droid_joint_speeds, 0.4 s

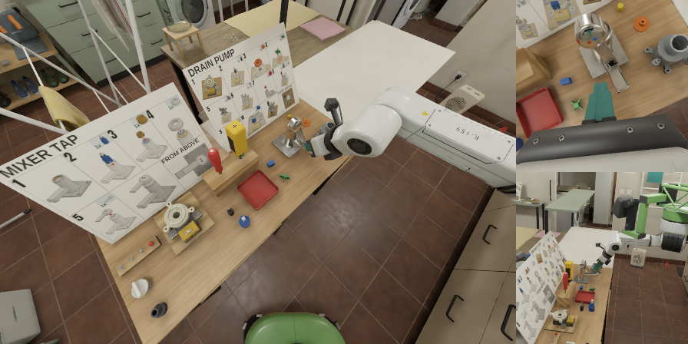R joints 61 70 -97 110 -126 62 28, 827 30 122, 47 22 -85, 42 -91 0, 0. Torso joints 552. Base. Head 0 63. Camera 505 195 573, 45 0 -89, 0 -100 0

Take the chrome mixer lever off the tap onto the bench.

[0.23, -0.21, -0.06, 0.13, -0.45, -0.47, -0.05, 0.58, 0.000, 0.000, 0.000, 0.000, 0.00, 0.00]
